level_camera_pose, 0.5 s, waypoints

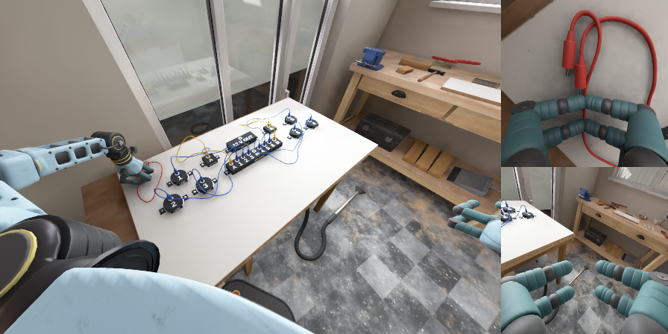R 532 358 181, 36 36 86, 92 -27 -27, 25, tips 19 -21 109, 19 21 109, -19 21 109, -19 -21 109. L -461 582 411, 0 100 0, 99 0 14, 0, tips 19 5 106, 19 -5 105, -19 -6 108, -19 5 108. Base. Head 22 50. Camera 591, 0 76 65, 100 0 0
R633590295536536586592473473025t500500500i500500500m500500500r500500500 L385645353500600500599500514000t500500500i500500500m500500500r500500500 B500500500 E500500

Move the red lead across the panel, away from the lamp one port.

R633589295536536586592472473025 L385639353500600500599500514000t500491492i500515487m500518482r500481481
